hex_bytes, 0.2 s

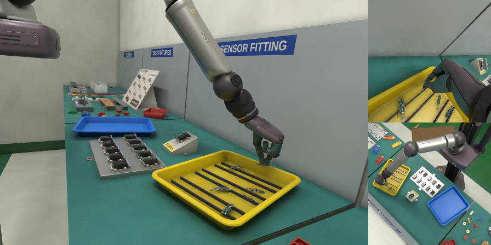R 246 235 609, 8 99 10, 96 -5 -27, 0, tips 15 41 125, 16 53 126, 7 44 66, -10 42 59, -22 41 53. Base. Camera 1096, 2 23 97, 100 -7 0

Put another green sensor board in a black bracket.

88C63769982F80D750FFF800800800800800800800800800800800800800800800800800800
